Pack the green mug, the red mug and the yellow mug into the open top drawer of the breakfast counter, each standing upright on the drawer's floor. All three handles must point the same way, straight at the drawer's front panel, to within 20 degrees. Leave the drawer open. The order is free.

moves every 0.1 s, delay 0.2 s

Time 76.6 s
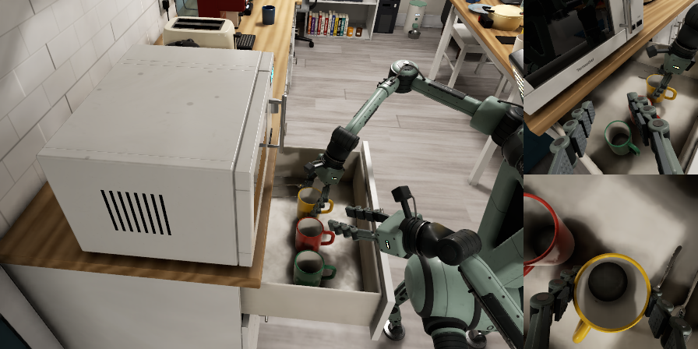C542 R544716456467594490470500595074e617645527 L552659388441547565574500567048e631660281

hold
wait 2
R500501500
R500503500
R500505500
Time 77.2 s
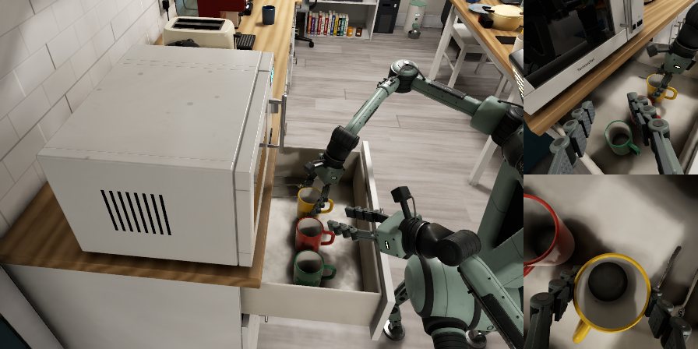C542 R544717456467594490470500595074e617645527 L552659388441547565574500567048e632660281

R501505500
R501504500
R500504500
R500504500
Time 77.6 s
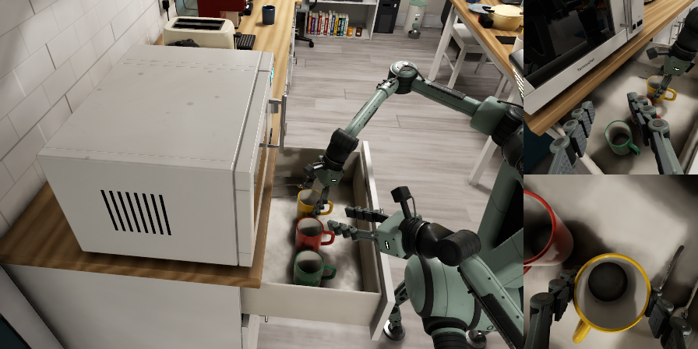C542 R544719456467594490470500595074e617646527 L552659388441547565574500567048e632660281

R500504500
R501506500 L500501500
R501508500
R500500500 L499500500
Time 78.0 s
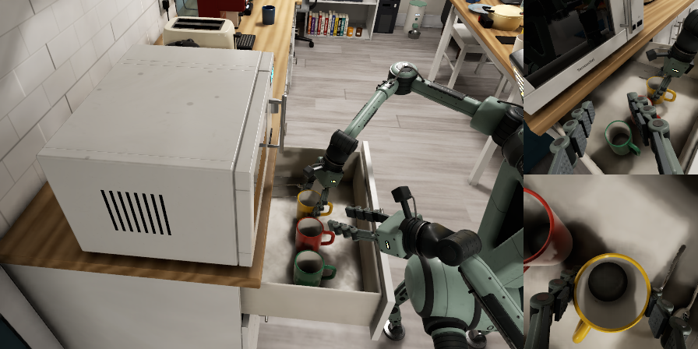C542 R544719456467594490470500595074e617647527 L552659388441547565574500567048e632660281

hold
hold
hold
hold
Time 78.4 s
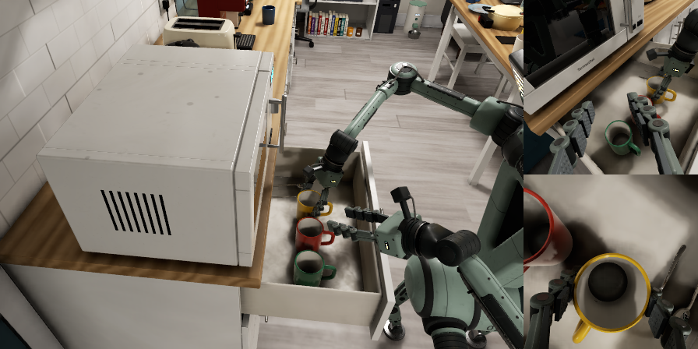C542 R544719456467594490470500595074e617647527 L552659388441547565574500567048e632660281

hold
R501500500500500500523
hold
hold
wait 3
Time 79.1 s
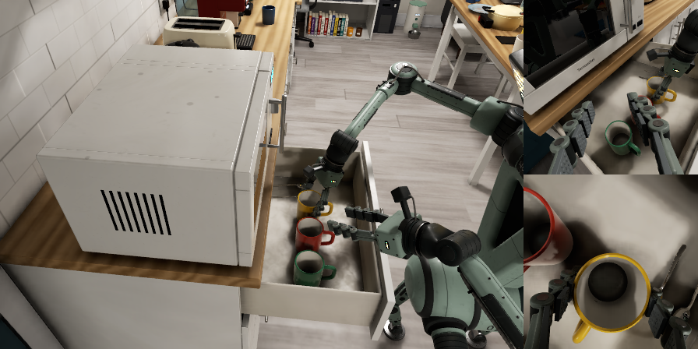C542 R544720456467594490470500595078e617647527 L552659388441547565574500567048e632660281

hold
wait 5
R500501500
R500502500
hold
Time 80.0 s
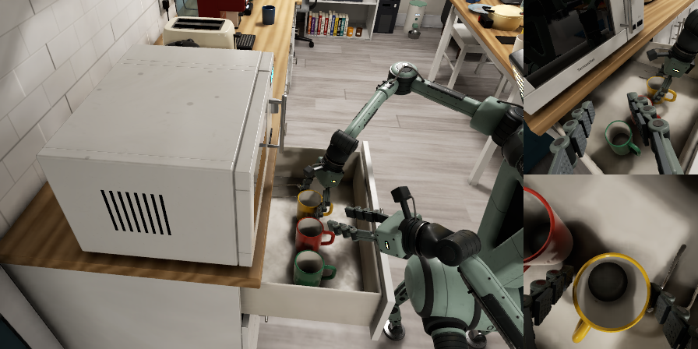C542 R544720456467594490470500595097e617647527 L552659388441547565574500567048e632660281

hold
hold
R501496500
R502491501
R504484501
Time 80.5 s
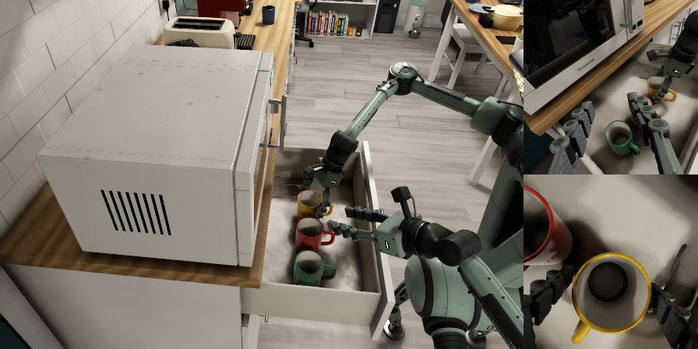C542 R544719456467594490469500595097e617647527 L552659388441547565574500567048e632660281

R506478502
R508470503
R510463504500501500500
R512458504499502500500
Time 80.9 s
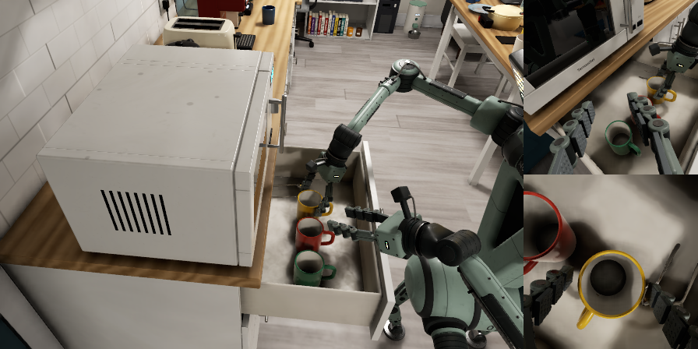C542 R546710457467594490470500595097e620643529 L552659388441547565574500567048e632660281

R512454505499503500500e512478506
R512452506500503500500
R512451506500504500500
R512457506500504500500
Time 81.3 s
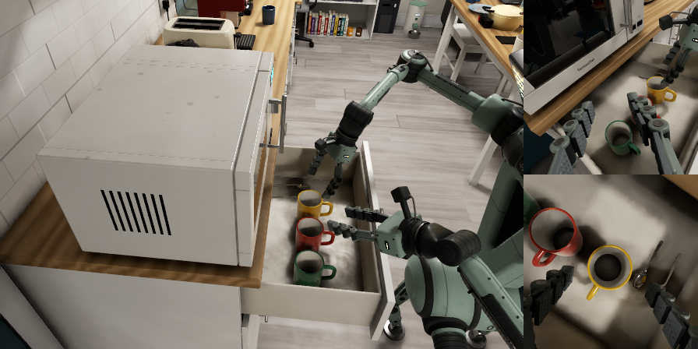C542 R551693459466594490473500596097e625635532 L552659388441547565574500567048e632660281

R510464505500503500500
R506475503500502500500
R503485502
R501494501
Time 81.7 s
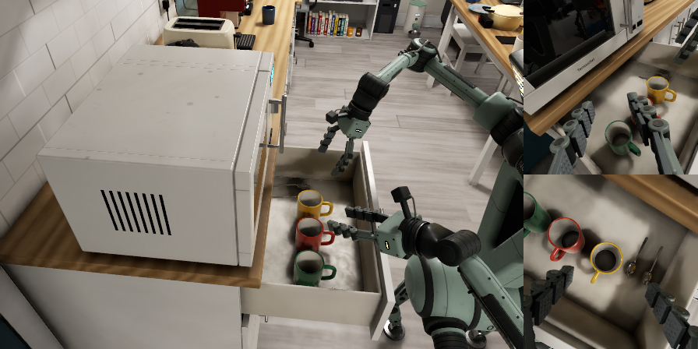C542 R556675461465593492478500597097e628629534 L552659388441547565574500567048e632660281

hold
hold
hold
hold
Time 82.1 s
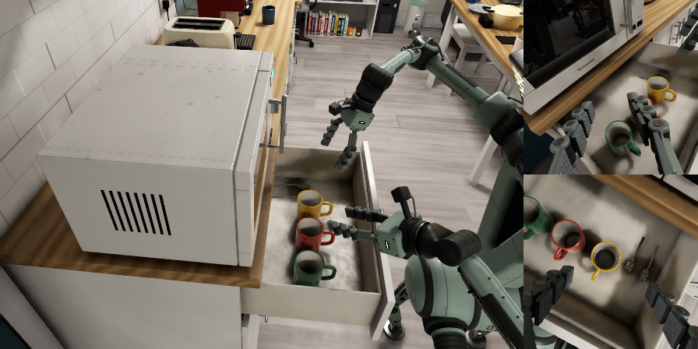C542 R556672462465593492478500598097e629629534 L552659388441547565574500567048e632660281

hold
hold
hold
hold
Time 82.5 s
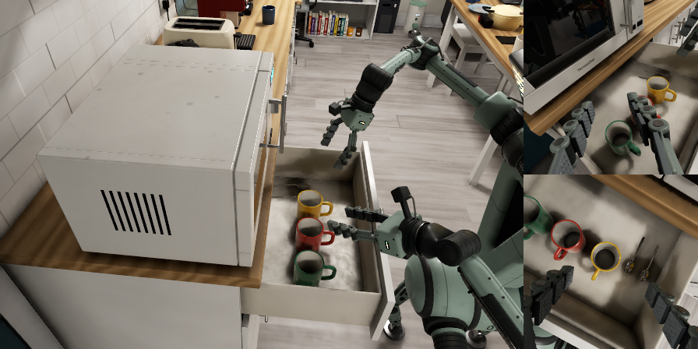C542 R556672462465593492478500598097e629629534 L552659388441547565574500567048e632660281

hold
hold
hold
hold
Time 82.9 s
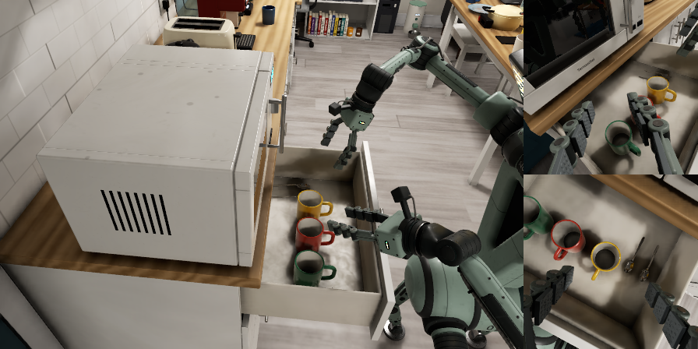C542 R556673462465593492478500598097e629629534 L552659388441547565574500567048e632660281

done
